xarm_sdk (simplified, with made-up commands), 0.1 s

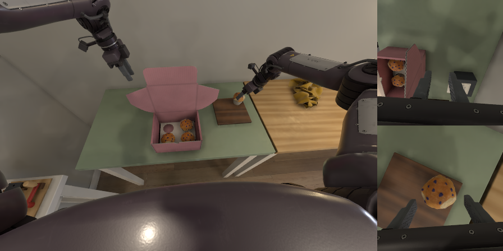R 661 -396 101, 29 15 -95, 48 -87 1, 86. L 634 202 296, 0 -17 -99, 100 -1 0, 31. Base. Head -6 57. Camera 127 -8 645, 53 -5 -84, -10 -100 0
right.set_servo_cartesian([660.8, -396.0, 100.9, 179.7, -18.9, 29.1])
right.set_gripper_position(665)
left.set_servo_cartesian([634.4, 201.5, 296.4, -180.0, 9.7, 89.4])
left.set_gripper_position(240)
base.move(0.0, 0.0, 0.0)
head.move(-5.6, 57.3)

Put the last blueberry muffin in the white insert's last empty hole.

right.set_servo_cartesian([663.7, -395.2, 93.6, 179.7, -18.9, 29.1])
left.set_servo_cartesian([634.4, 201.5, 296.4, -180.0, 9.8, 89.4])
base.move(0.1, 0.0, 0.0)
